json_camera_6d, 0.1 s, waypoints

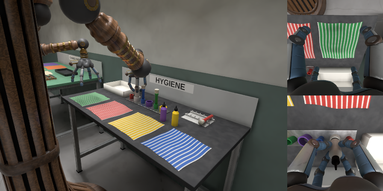R -51 -48 1418, -2 94 33, 2 -33 94, 33, tips 0 -27 179, 28 0 180, 0 26 180, -26 0 179. L -458 -120 1400, -2 94 33, -100 -3 0, 195, tips 0 110 179, 110 0 179, 0 -110 179, -110 0 179. Base. Camera 529, 2 -94 -33
{"right": {"position": [-0.051, -0.048, 1.418], "rotation": [-1.000, -0.025, 0.008, 0.016, -0.331, 0.944], "gripper": 0.033, "thumb": [0.000, -0.027, 0.179], "index": [0.028, 0.000, 0.180], "middle": [0.000, 0.026, 0.180], "ring": [-0.026, 0.000, 0.179]}, "left": {"position": [-0.458, -0.120, 1.400], "rotation": [-0.012, 0.329, -0.944, -1.000, -0.026, 0.004], "gripper": 0.195, "thumb": [0.000, 0.110, 0.179], "index": [0.110, 0.000, 0.179], "middle": [0.000, -0.110, 0.179], "ring": [-0.110, 0.000, 0.179]}, "base": [0.000, 0.000, 0.000]}

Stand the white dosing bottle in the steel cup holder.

{"right": {"position": [-0.051, -0.042, 1.419], "rotation": [-1.000, -0.021, 0.004, 0.011, -0.330, 0.944], "gripper": 0.019, "thumb": [0.000, -0.016, 0.175], "index": [0.013, -0.001, 0.173], "middle": [0.001, 0.012, 0.173], "ring": [-0.015, 0.000, 0.174]}, "left": {"position": [-0.458, -0.120, 1.399], "rotation": [-0.003, 0.330, -0.944, -1.000, -0.024, -0.006], "gripper": 0.195, "thumb": [0.000, 0.110, 0.179], "index": [0.110, 0.000, 0.179], "middle": [0.000, -0.110, 0.179], "ring": [-0.110, 0.000, 0.179]}, "base": [0.000, 0.000, 0.000]}
